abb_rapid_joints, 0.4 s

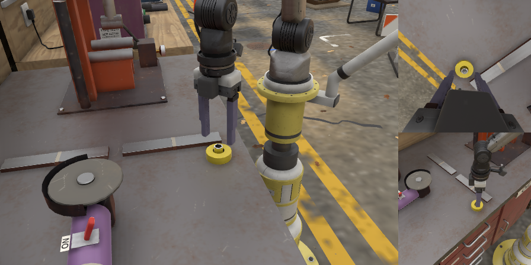R joints -2 10 24 100 0 46 2, 390 10 918, 0 0 -100, 0 -100 0, 50. Camera 873 325 1280, -68 -51 -53, -58 82 -4
MoveAbsJ [-1.5,10.4,24.1,99.6,0.0,46.0,1.5], vmax, fine, tool0;
g_MoveTo 49.6;

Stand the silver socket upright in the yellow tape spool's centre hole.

MoveAbsJ [-1.5,7.3,18.5,96.3,0.0,58.0,1.5], vmax, fine, tool0;
